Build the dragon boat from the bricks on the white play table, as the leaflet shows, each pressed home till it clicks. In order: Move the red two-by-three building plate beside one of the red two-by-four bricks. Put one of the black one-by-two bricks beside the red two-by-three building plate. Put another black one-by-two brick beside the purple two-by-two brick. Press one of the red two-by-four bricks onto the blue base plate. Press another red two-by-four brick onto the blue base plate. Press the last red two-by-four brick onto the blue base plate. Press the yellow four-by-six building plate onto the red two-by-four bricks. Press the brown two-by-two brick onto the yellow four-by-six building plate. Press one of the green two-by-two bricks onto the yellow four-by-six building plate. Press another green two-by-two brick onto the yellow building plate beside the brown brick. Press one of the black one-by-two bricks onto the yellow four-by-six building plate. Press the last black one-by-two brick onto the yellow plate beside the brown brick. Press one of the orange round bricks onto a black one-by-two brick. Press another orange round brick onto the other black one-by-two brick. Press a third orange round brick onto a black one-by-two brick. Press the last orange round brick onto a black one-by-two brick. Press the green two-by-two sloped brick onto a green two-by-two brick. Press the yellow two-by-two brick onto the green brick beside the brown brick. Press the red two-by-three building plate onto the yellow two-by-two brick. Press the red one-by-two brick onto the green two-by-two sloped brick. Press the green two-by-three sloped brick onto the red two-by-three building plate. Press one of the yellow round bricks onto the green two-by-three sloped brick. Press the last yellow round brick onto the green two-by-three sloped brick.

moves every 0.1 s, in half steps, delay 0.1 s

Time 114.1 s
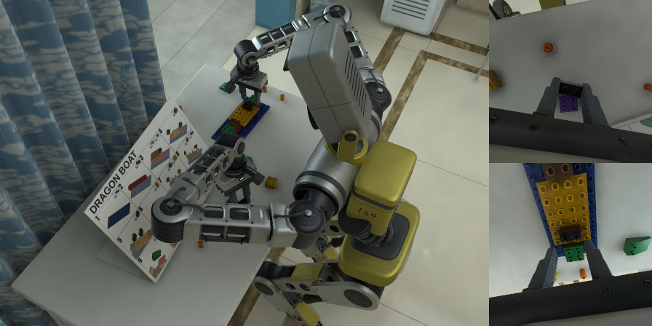C552 R505801557506599510410501543040e570737573 L496805458513597481428496431031e458740405

R548480550493466501500 L498476612508430511500e511474574
R551484554493464501500 L498482612507430508500e513482570
R551488554493464501500 L498484612509430505500e518486570
R551492554493464501500 L497486614510428503500
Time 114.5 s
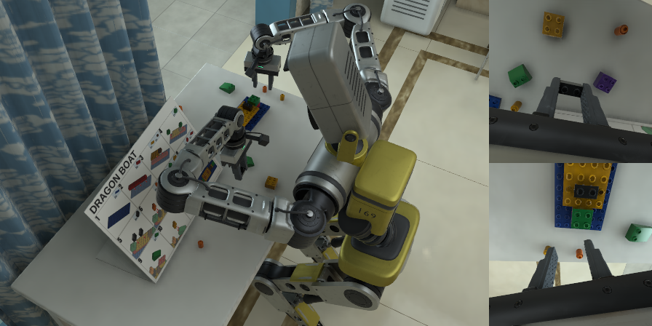C552 R516797568503600505402502518040e586739574 L496801483514599493473497404031e461735421

R548494552495466502500 L497490614508428502500
R543498547496470503500 L497494614507428499500
R538502540496474503500 L497496614508430497500
R533508533497476501500 L497498614509430496500
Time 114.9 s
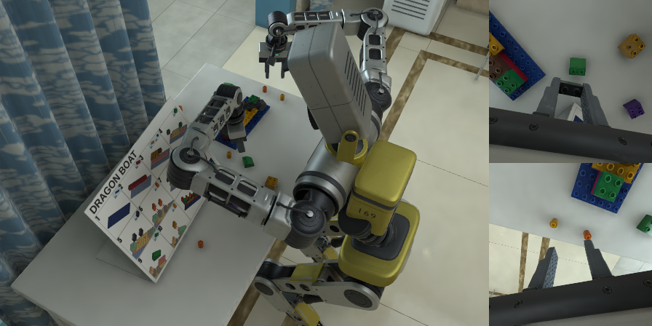C552 R526797578500600502400500495040e598743574 L495799508514599506526502403031e466735436

R524514524497482501500 L498502612508430493500e537506567
R513520514 L497506609507430490500e541510564
R505520507500496500500 L497510602507436490500e543516561
L496518590507444490500
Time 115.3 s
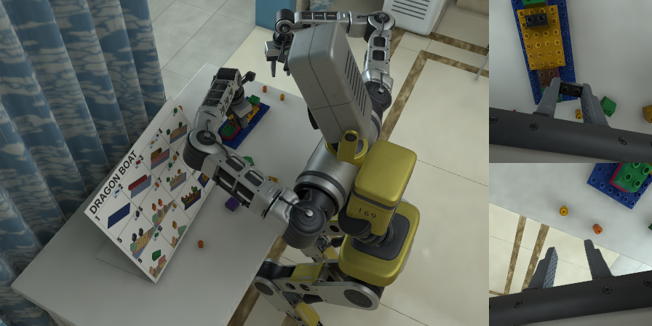C552 R529800582500600500401500486040e601745573 L495799531515597518570502429031e475738451

L496526568505458491500
L498534542503474495500
L499532520503486499500
hold
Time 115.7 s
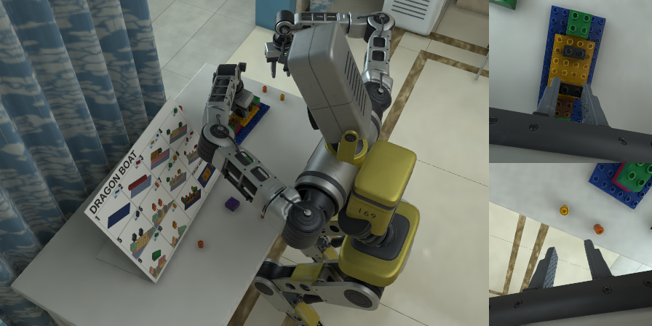C552 R529801582500600501401500486040e601745573 L495805541515596523584500446031e481742457

hold
hold
L497508501
L497512501501498498500
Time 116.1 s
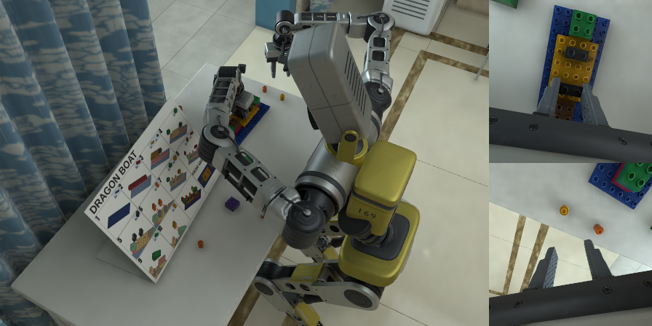C552 R529800582500600501401500486040e601745573 L494806542514596524585501447031e481744457

L497510501
L496504498500500500500
L498504499
L503504499
L502504501
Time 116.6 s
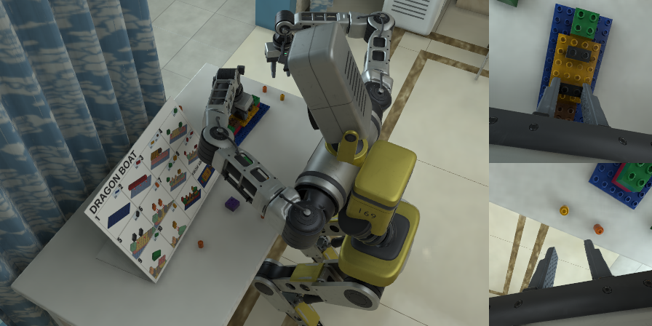C552 R529800582500600501401500486040e601745573 L494807542515596525585500447031e480744457

L499506502
L501512503
L502518501
L502512501
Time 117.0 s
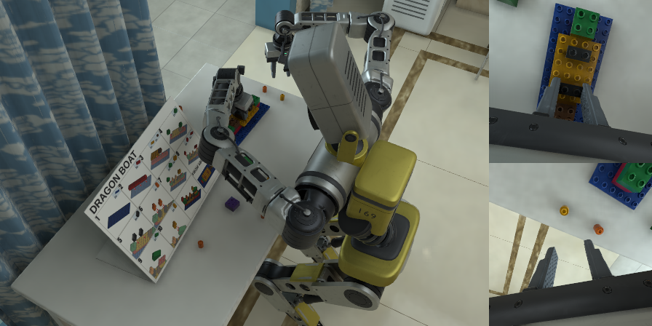C552 R529800582500600501401500486040e601745573 L494808542515596524585500447031e481745457

L501506498
L501504498
hold
hold
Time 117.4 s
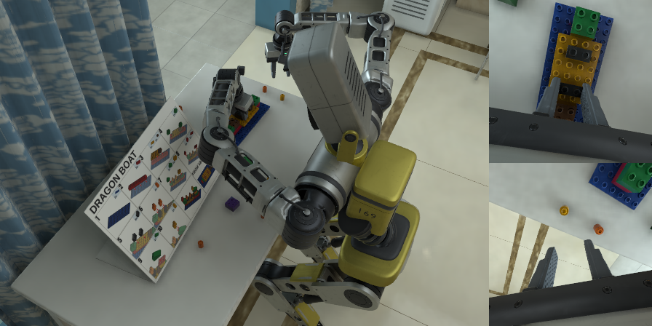C552 R529801582500600501401500486040e601745573 L494808542515596525585500447031e480745457

R500500500500500500497 L501504498500500500522
hold
hold
hold
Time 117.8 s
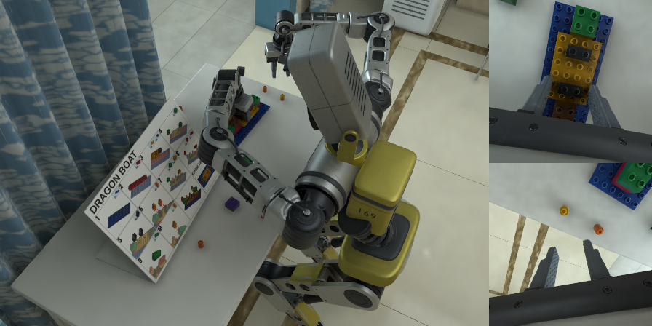C552 R529801582500600501401500486037e601745573 L494808542515596525585500448053e480745457

R496502500500496500500 L497486494499502502500
R489504499500488500500 L490462484499506502500
R481504497500480500500 L480444460500514504500e473456466
R477506497500476500500 L468438432499524506500
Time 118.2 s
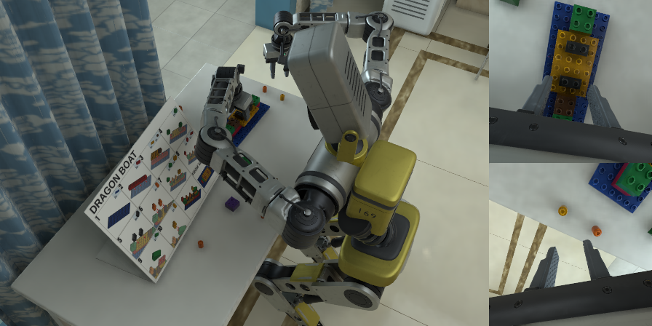C552 R528801582500600500402500480037e600745573 L493803539514596524583501445053e479743456

R474508498500472500500 L461440410497530510500
R472510497500470500500 L457440401497532510500
R472510497500470500500 L454440397497534510500
R474512498500470500500 L453440395497536510500e467462406
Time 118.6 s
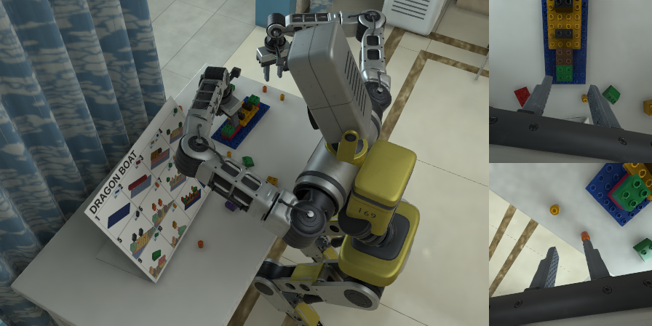C552 R521803581500600500410500457037e593744574 L483788517512597520566507426053e467731435

R476514499500472500500e474492502 L455442396497536510500e475466406
R477516497500474500500 L456442394495534509500e481474407
R481516497500480500500 L452444392495534509500e485480407
R490522497500490500500 L452444392495536509500e492484408
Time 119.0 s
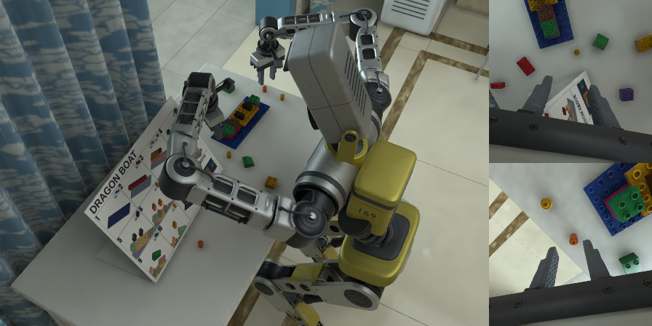C552 R516807580500600500420500440037e588743575 L473776494509598515544510411053e462725414

R496518500500496500500 L454444393495538509500e499486411
R500510500 L454446393494536508500
R500502500 L452446392494536508500
L452446392495536506500
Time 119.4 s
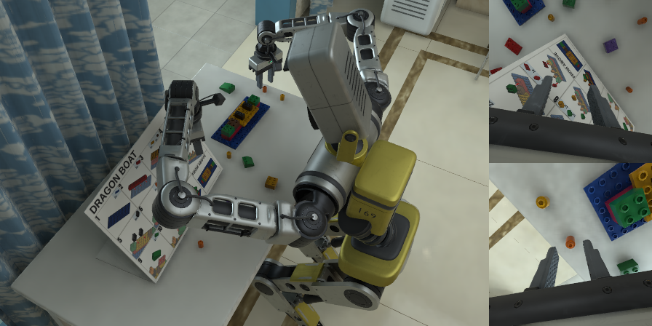C552 R516809580500600500421500439037e587744575 L463764471506599510518509402053e463723394

L452448392495536506500
L451448391492538507500
L451450391492538507500e526486437
L452450392493536505500e539470434
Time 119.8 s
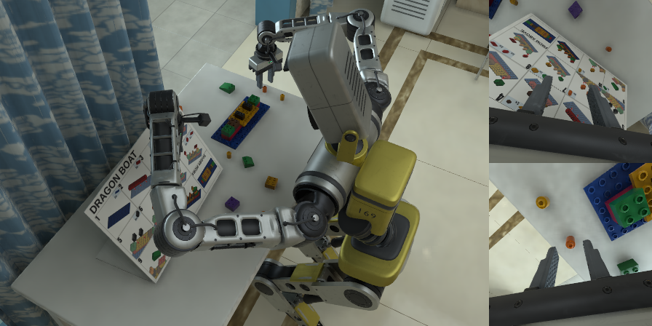C552 R516809580500600500421500439037e587744575 L454754450503600506493506400053e465724382

L456454398494534503500e541468442
L459462409494530503500e537472454
L468478427494524503500e529482466
L478498448496518503500e520494474
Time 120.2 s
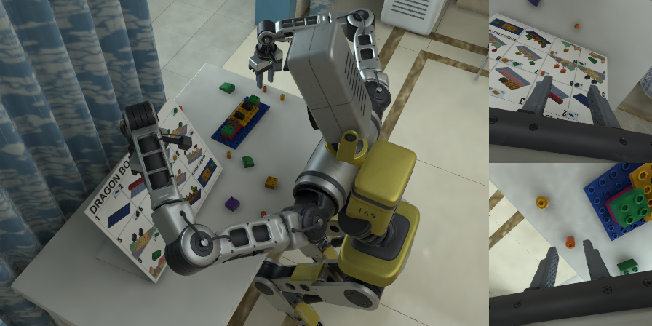C552 R516809580500600500421500439037e587744575 L445745428501600501468501405053e475718368

L486508470497510501500
L493504487
hold
hold
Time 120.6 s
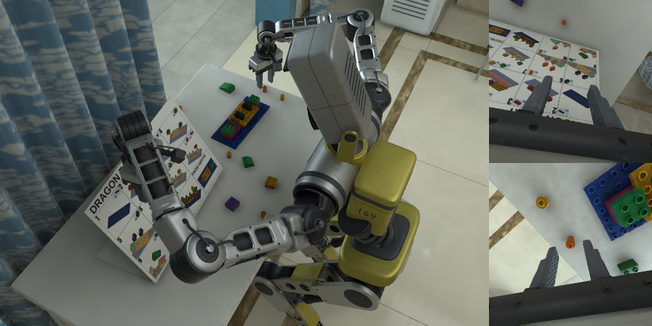C552 R516809580500600500421500439037e587744575 L443746424500600500464500407053e476718366

R500518500
R499536502
R499538502
R500528500
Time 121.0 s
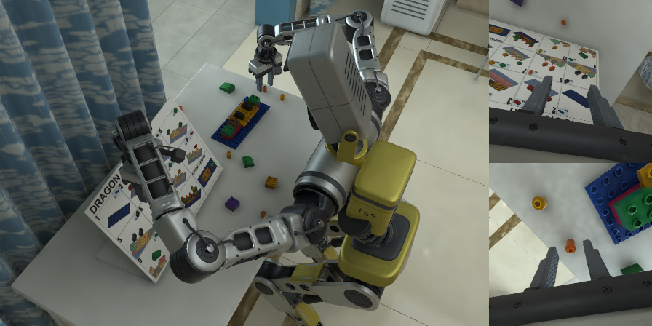C552 R516814580500600500421500439037e586745575 L443746424500600500464500407053e476718366

R500518500
R500508500
hold
hold
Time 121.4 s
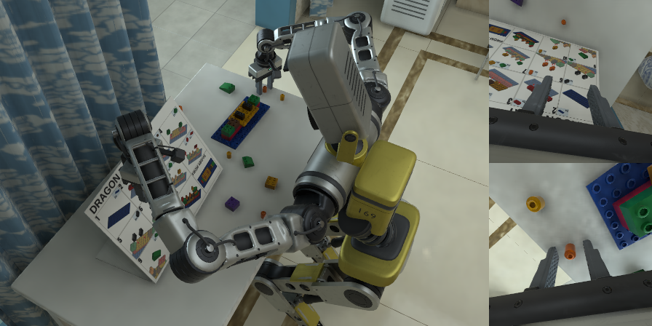C552 R516817580500600500421500439037e586746575 L443746424500600500464500407053e476718366

R500502500
hold
R500500500500500500462
hold
hold
